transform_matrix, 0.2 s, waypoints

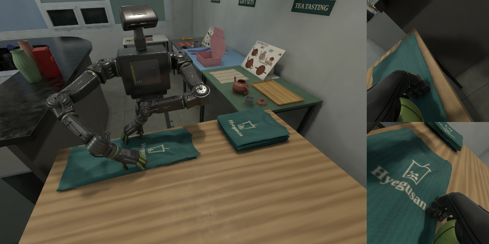R 509 -140 817, 0 0 -100, 1 100 0, 66, tips 15 6 124, 21 87 125, 4 87 125, -12 88 122, -28 90 109. L 310 -138 818, 1 0 -100, 0 100 0, 66, tips 15 -6 124, 21 -87 126, 4 -87 125, -13 -88 122, -28 -90 109. Base. Camera 1055 -17 1488, -76 18 -63, 26 97 -3
right matrix: -1.000 0.012 0.002 0.509 0.012 1.000 0.003 -0.140 -0.002 0.003 -1.000 0.817; gripper: 0.066; thumb: 0.015 0.006 0.124; index: 0.021 0.087 0.125; middle: 0.004 0.087 0.125; ring: -0.012 0.088 0.122; little: -0.028 0.090 0.109
left matrix: -1.000 0.005 0.009 0.310 0.005 1.000 -0.001 -0.138 -0.009 -0.001 -1.000 0.818; gripper: 0.066; thumb: 0.015 -0.006 0.124; index: 0.021 -0.087 0.126; middle: 0.004 -0.087 0.125; ring: -0.013 -0.088 0.122; little: -0.028 -0.090 0.109
base: 0.000 0.000 0.000

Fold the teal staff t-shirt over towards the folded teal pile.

right matrix: -1.000 0.011 -0.001 0.508 0.011 1.000 0.000 -0.140 0.001 0.000 -1.000 0.812; gripper: 0.067; middle: 0.003 0.088 0.125
left matrix: -1.000 0.003 0.007 0.310 0.003 1.000 0.006 -0.137 -0.007 0.006 -1.000 0.815; index: 0.021 -0.088 0.126; middle: 0.005 -0.089 0.125; little: -0.027 -0.090 0.110
